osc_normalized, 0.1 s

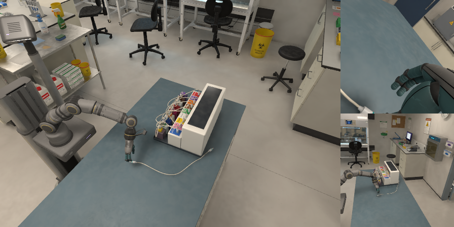R 574 92 931, 2 -1 -100, 24 -97 2, 40, tips 13 13 104, 20 66 105, 5 65 105. Base. Camera 1097 -364 1977, -34 60 -72, 87 48 -1

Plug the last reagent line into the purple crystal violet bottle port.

[0.000, 0.002, -0.003, 0.000, 0.000, 0.000, 0.01, 0.000, 0.000, 0.000, 0.000, 0.000, 0.000, 0.000, 0.000, 0.000, 0.000, 0.000, 0.000]
